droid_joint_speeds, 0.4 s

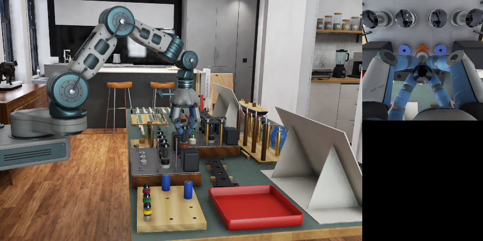R joints 60 -57 30 91 0 59 -24, 568 -162 172, -1 0 -100, 93 37 -1, 27, tips 0 -23 156, 22 0 157, 0 23 157, -23 0 157. Torso joints 591. Base. Camera -113 -1197 470, 53 82 -21, 84 -54 2

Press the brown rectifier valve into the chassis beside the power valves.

[-0.01, 0.00, 0.04, 0.01, 0.00, -0.05, 0.00, 0.92, 0.000, 0.000, 0.000, 0.000, 0.000, 0.000, 0.000, 0.000, 0.000, 0.000, 0.000, 0.000, 0.000, 0.000, 0.000, 0.000]
